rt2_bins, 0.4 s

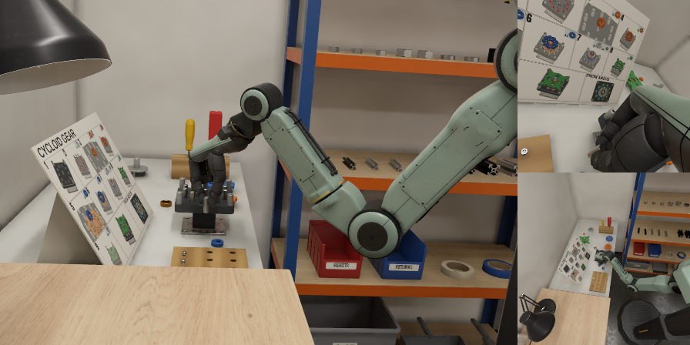R 471 455 119, -1 0 -100, 84 55 -1, 0, tips 19 42 148, 22 68 150, 8 54 76, -13 52 67. Base. Camera -629 715 487, 91 -31 -26, -31 -95 7

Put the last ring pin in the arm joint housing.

0 177 119 131 128 127 96 254 128 128 128 128 128 128 128 128 128 128 128 128 128 128 128
